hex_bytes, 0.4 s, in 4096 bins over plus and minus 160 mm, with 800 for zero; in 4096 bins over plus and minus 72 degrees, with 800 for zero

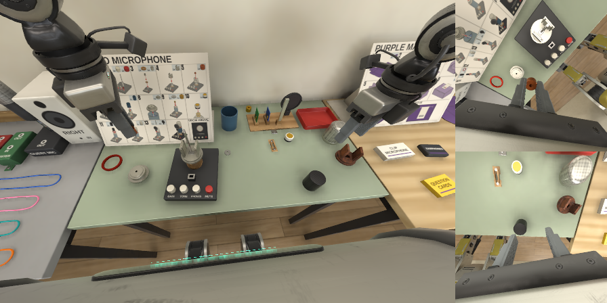R 308 284 252, 0 100 0, 93 0 35, 56. L -211 233 225, 0 100 0, 47 0 -88, 19. Base. Head -6 55. Camera 476, 0 82 57, 100 0 0

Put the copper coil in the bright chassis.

8008008008008008007EACAF83588D8017FC94EFF8800800800800800
